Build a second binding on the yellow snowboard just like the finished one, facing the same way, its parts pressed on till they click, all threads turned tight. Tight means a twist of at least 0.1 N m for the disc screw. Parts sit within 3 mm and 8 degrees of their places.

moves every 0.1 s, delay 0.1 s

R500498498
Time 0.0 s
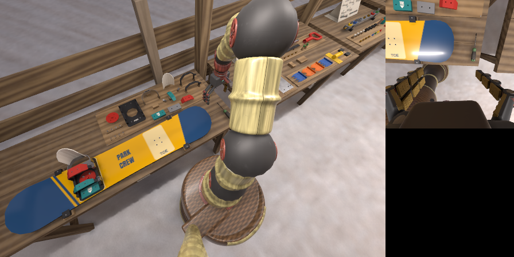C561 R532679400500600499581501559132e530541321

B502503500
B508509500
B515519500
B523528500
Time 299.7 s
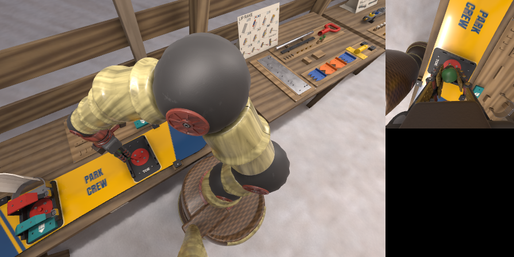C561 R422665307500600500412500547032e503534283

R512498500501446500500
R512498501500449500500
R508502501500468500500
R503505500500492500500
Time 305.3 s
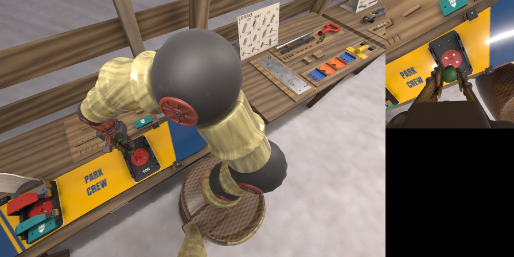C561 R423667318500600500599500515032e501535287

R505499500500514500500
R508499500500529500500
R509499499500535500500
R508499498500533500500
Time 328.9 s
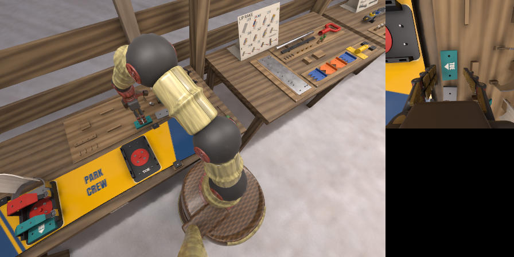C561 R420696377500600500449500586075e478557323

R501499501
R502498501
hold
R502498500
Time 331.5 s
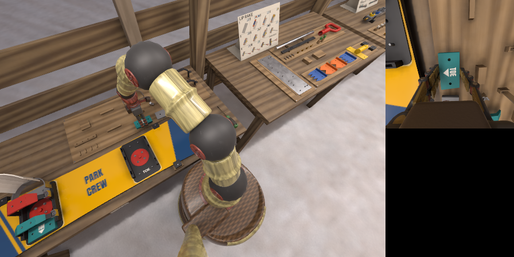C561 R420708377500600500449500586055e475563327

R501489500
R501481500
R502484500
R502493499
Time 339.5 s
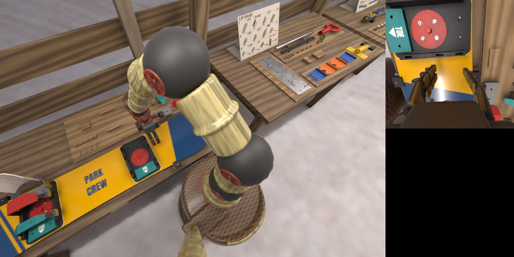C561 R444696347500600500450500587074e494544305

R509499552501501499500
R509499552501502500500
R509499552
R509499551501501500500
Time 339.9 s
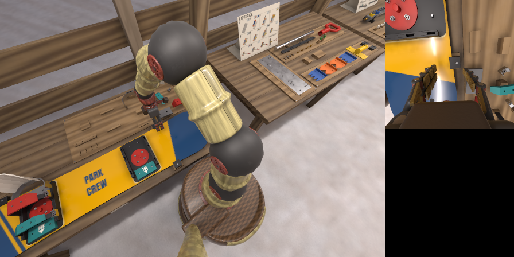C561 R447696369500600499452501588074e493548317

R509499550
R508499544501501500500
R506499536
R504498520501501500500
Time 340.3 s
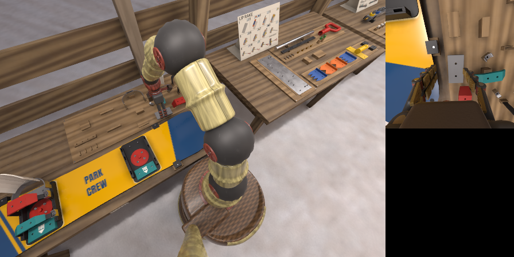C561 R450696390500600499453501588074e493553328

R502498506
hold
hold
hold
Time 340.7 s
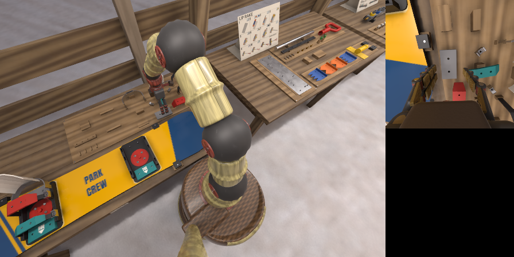C561 R451696395500600500454500589074e493555330

hold
R501509499
R500518497
R500522497
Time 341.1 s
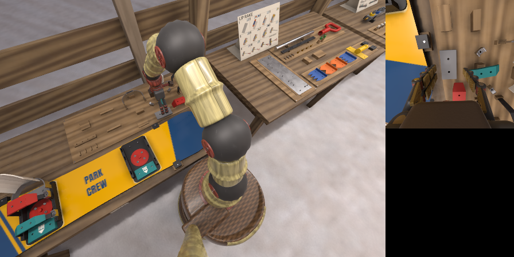C561 R451696395500600500454500589074e493556331

R500518498
R501515498
R501512499
R501506500
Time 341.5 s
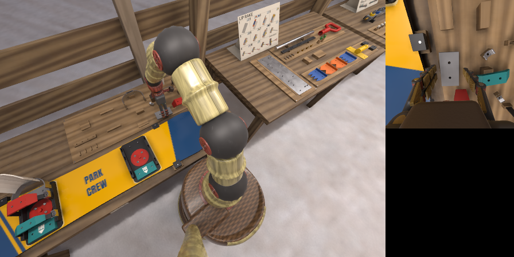C561 R451707394500600500454500589074e490560334

hold
hold
R501498499501500500460
R501498499501500500460
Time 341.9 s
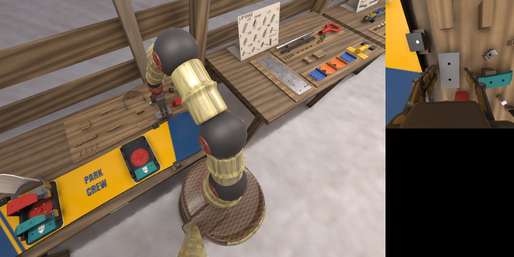C561 R451709394500600500454500589074e490561335

R501499499500500500460
R501499500
hold
R501498500500500500460
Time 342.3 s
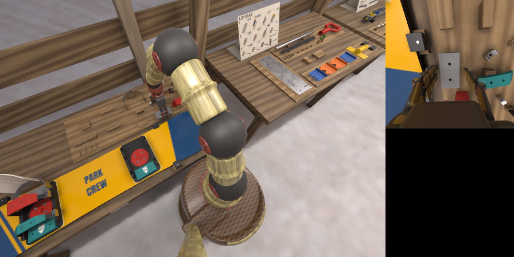C561 R451709394500600500454500589074e490561335

R501498499500500500460
R501498499500500500460
R501498500500500500490
R501498500500500500490
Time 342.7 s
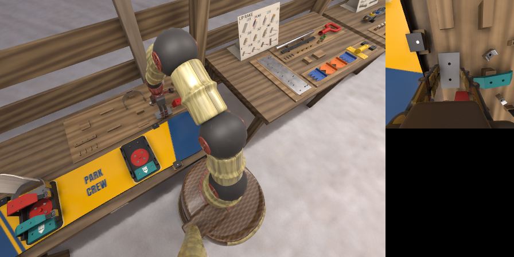C561 R451709394500600500454500589055e490561335

R501498500500500500490
hold
R501497499
R501489499
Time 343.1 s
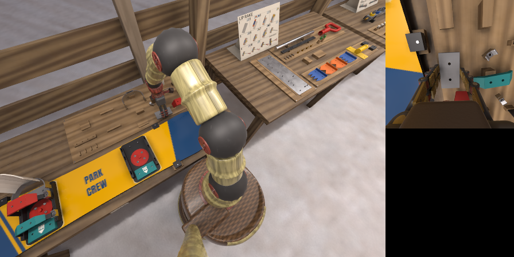C561 R451709394500600500454500589055e490561335

R501481499
R501484500
hold
hold
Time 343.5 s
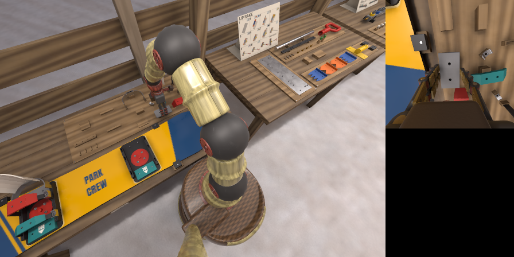C561 R451703394500600501454500589055e491558333

hold
R500487498
R498476494
R490476480500499501500
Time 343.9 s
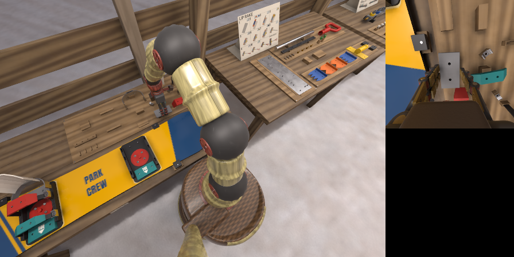C561 R451702394501600500454500589055e492558332

R480485466500498500500
R474492457
R471494455500498500500
R472496455
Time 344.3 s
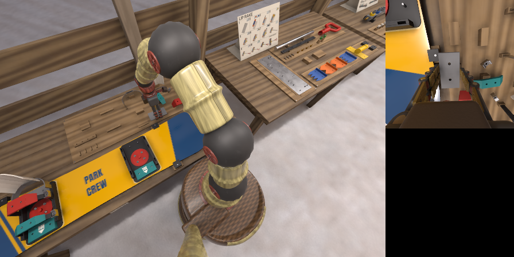C561 R443695382501600501452499588055e490552323

R473496455499498501500
R473496455
R473495455499499501500
R473495454499498500500
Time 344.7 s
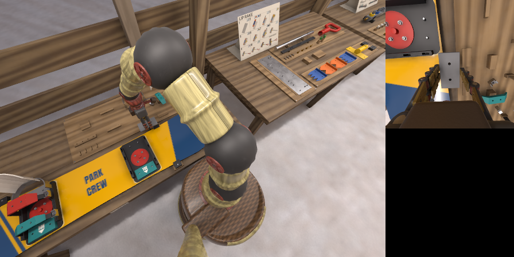C561 R431694363500600501450499587055e486549313

R473496455
R474497458499498501500
R477501463
R486510475
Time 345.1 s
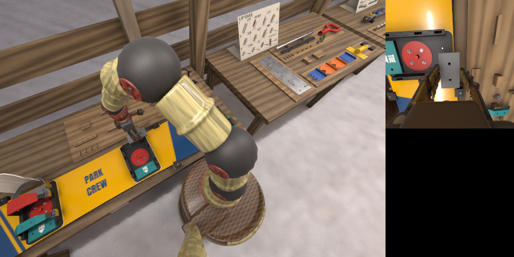C561 R420693346501600502448499586055e481548304

R494517489
R499513497
hold
hold
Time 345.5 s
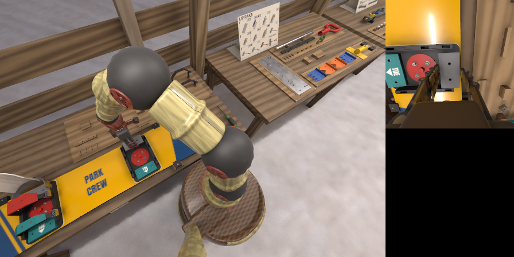C561 R415699337500600501447500585055e477551303

hold
hold
hold
R501502500500500499500
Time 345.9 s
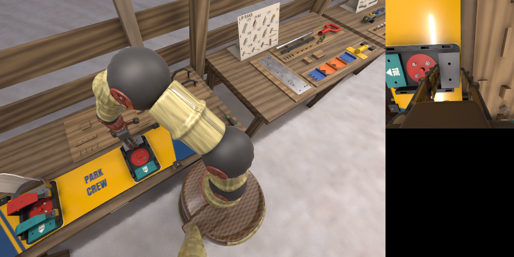C561 R415698337500600501447499585055e477551303

R501505500
R501506499
R502505499
R502505500
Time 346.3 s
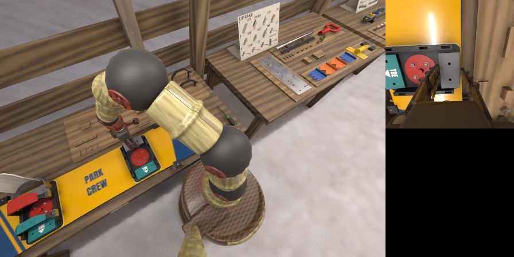C561 R415701337501600501448500585055e476552304

R502505500
hold
hold
hold
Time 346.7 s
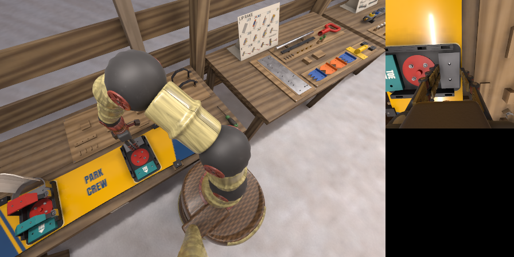C561 R415703337501600501448500585055e475553304

R501505500
R501510500
R502515500
R502519500
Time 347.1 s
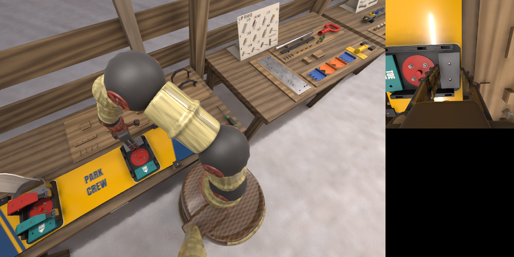C561 R413703338501600501447500585055e473554306

hold
R502519500
hold
hold
R502510500
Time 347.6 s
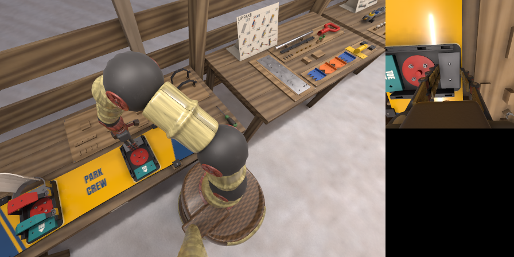C561 R412704338501600501447500585055e471555307

R502503500
R502499500
R502496500
hold
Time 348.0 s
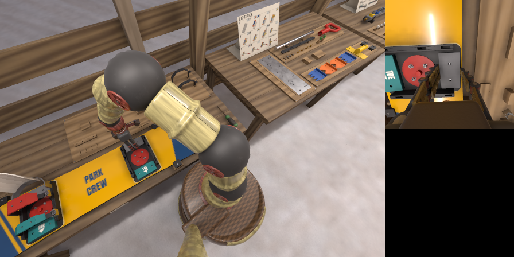C561 R414703337501600501448500585055e474554305

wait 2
R502497500
R502498500500500500511
R502499500
hold
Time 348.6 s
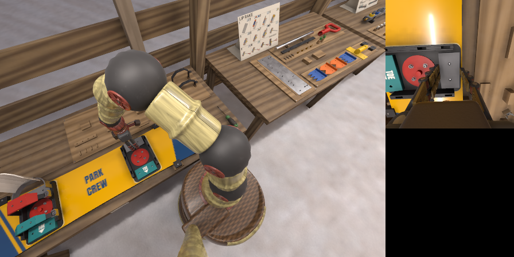C561 R415703337500600501448500585055e475553305

hold
hold
hold
hold
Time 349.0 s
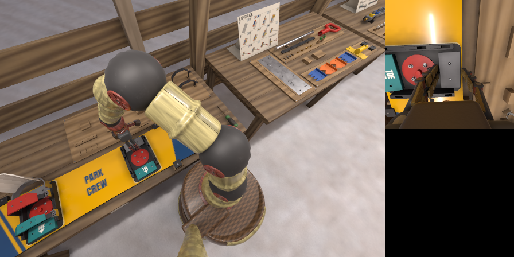C561 R415704337501600501448500585066e474554305

hold
R501487501
R500477504500500500471
R496477519
R493486535
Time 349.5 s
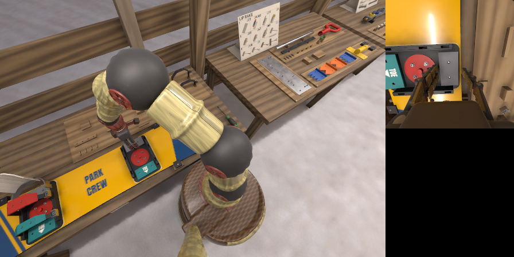C561 R415699338501600501447500585066e477551304

R489492547
R488495551
R489496551
R490495549
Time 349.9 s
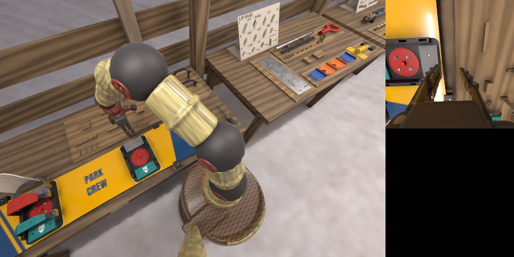C561 R410695356501600500447501585049e474555312

R490495549
R489495549
R489496550
R489496550
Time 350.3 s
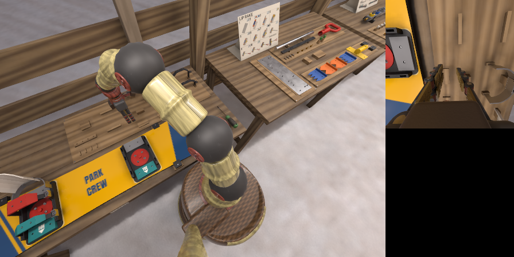C561 R405694377501600500447501585037e470562323

R489496550
R489495550501500501500
R490496550
R489496549
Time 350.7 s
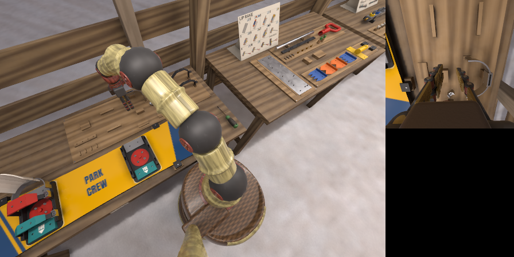C561 R399693399501600500447501585037e467573335

R489496549
R489496548
R491496542
R493497534
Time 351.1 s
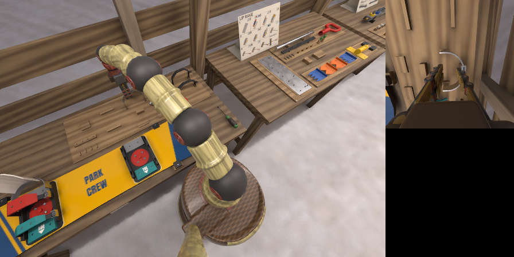C561 R394692420501600499447501585037e463589347

R497497519
hold
hold
R502497498
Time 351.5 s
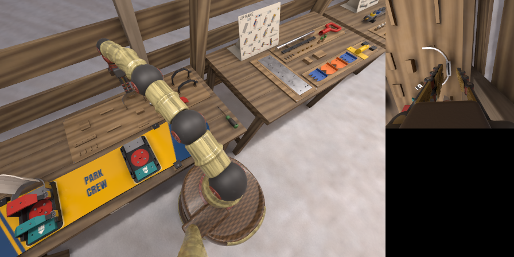C561 R392691429501600500447501585037e461600352

hold
hold
R502500499
hold
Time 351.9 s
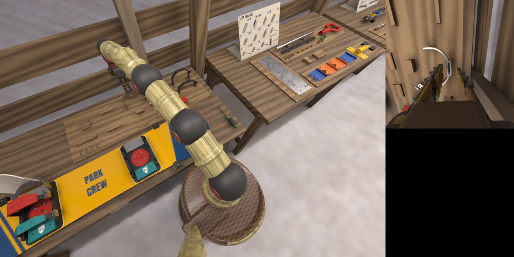C561 R392691430500600500447500585037e461600352

hold
hold
R503508499
R504517499
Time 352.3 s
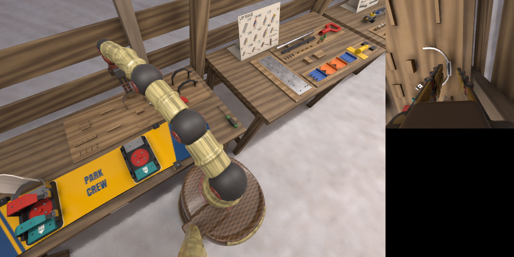C561 R392691429500600500447500585037e461599352

R504522499
R503518499
R503515498
R502511499
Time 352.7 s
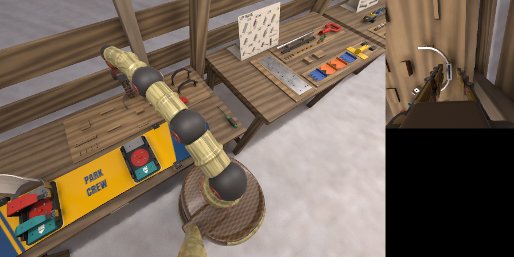C561 R392699429501600500447500585037e461603353

R502505499
hold
hold
R502498499500500501463
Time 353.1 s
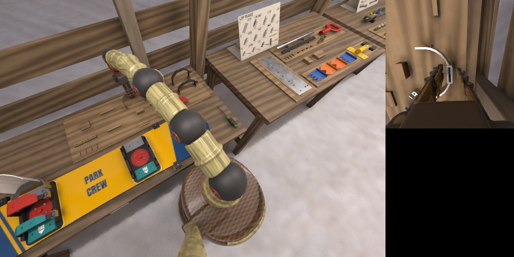C561 R393704429500600500447500585037e460604353

hold
hold
hold
hold
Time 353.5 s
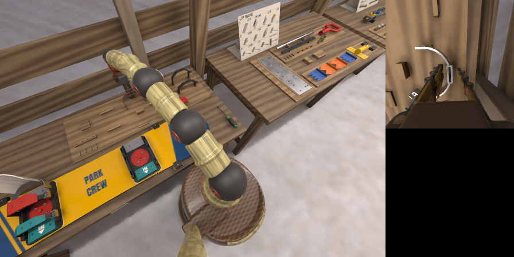C561 R393704429500600500447500585037e461604353

hold
hold
hold
hold
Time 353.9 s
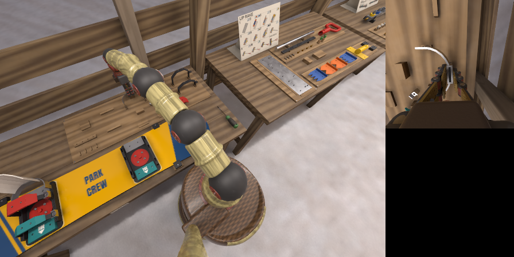C561 R393704429500600500447500585015e461604353

hold
hold
hold
R502497499
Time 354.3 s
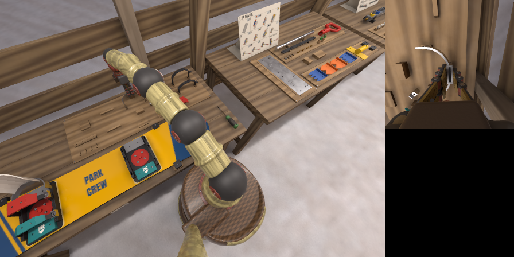C561 R393704429500600500447500585014e461604353

R502492499
R502486499
R502482499
R502483499
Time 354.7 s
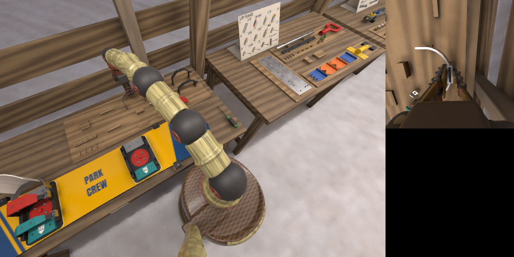C561 R393701429500600500447499585014e461602352

R502489499
hold
hold
hold
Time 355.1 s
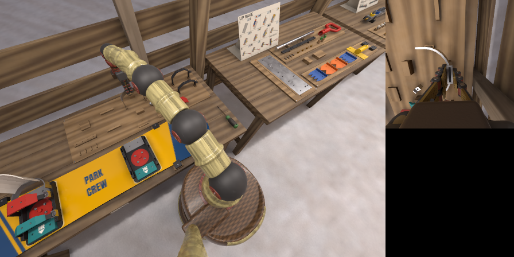C561 R393697429500600500447500585014e461600352

hold
R503490493
R504483486
R506483472
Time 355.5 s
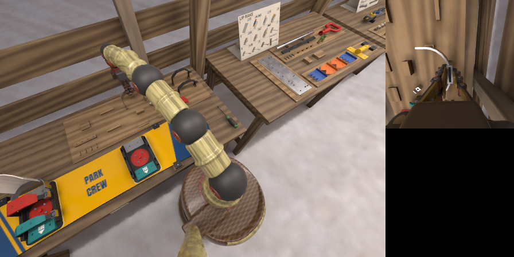C561 R393696428500600500447500585014e462599351

R509489458
R511493451499500499500
R511493450
R511494450
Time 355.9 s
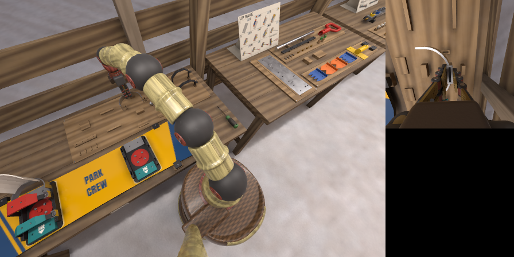C561 R395692415499600501447499585014e465581342

R511494450
R511493449
R511493449
R510493450
